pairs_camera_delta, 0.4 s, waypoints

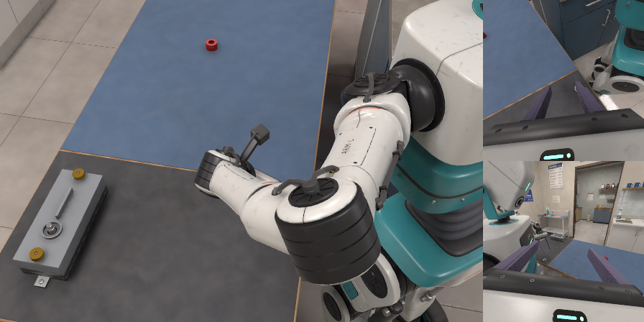R 484 -418 932, -93 36 -5, -28 -63 73, 128. L 51 42 979, 34 9 94, 84 42 -34, 62. Base. Camera 883, 0 -64 -77

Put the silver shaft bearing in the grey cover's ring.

R: position x=+0 y=+0 z=+0 | L: position x=+55 y=+36 z=+35 rotation rx=+3.6 ry=+5.4 rz=+1.4 | base forward=+0 left=+0 turn_left=+0.0
